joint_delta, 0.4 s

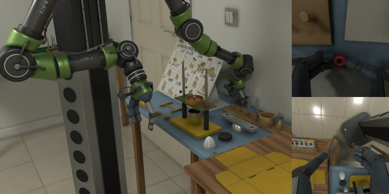R joints -50 -42 133 -39 -81 -102, 220 -160 211, 0 0 -100, -91 42 0, 60, tips 0 -39 145, 12 37 146, -12 38 147. L joints 43 19 42 -43 -70 -58, 361 584 7, 7 9 -99, -81 59 -1, 18, tips 0 18 128, 12 -18 130, -12 -17 129. Torso joints 767. Base. Camera 764 -1101 732, -45 81 -37, 88 47 -7

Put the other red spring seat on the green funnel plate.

R500500500500500500501t500499500i500500500m500500500 L499448657521422428485t500498498i500504498m500502499 B500500500
